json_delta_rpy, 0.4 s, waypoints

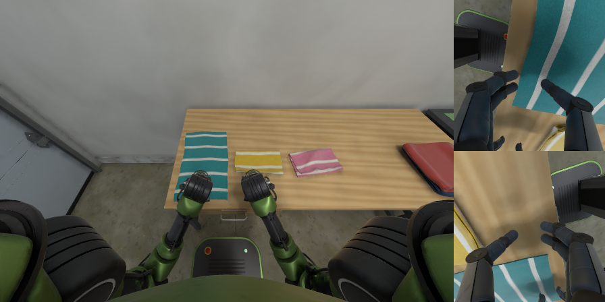R 357 -103 855, 0 0 -100, -98 19 0, 36, tips 0 -27 146, 12 26 146, -12 26 146. L 355 103 855, 0 0 -100, 98 19 0, 36, tips 0 28 146, 12 -26 147, -12 -26 147. Base. Head 0 54. Camera 104 0 1534, 58 0 -81, 0 -100 0

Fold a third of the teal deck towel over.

{"right": {"position": {"x": -0.2, "y": 1.7, "z": 0.3}, "thumb": {"thumb_x": 0.0, "thumb_y": 0.1, "thumb_z": -0.8}, "index": {"index_x": 0.0, "index_y": 0.3, "index_z": 0.0}, "middle": {"middle_x": 0.0, "middle_y": 0.8, "middle_z": 0.0}}, "left": {"position": {"x": -0.2, "y": 1.7, "z": -0.2}, "thumb": {"thumb_x": 0.0, "thumb_y": -0.5, "thumb_z": -0.6}, "index": {"index_x": 0.0, "index_y": -0.5, "index_z": -0.7}, "middle": {"middle_x": 0.0, "middle_y": -0.6, "middle_z": -0.7}}, "base": {"forward": -1.7, "left": 100.4, "turn_left": 0.1}, "head": {"pan": -0.2, "tilt": 0.0}}
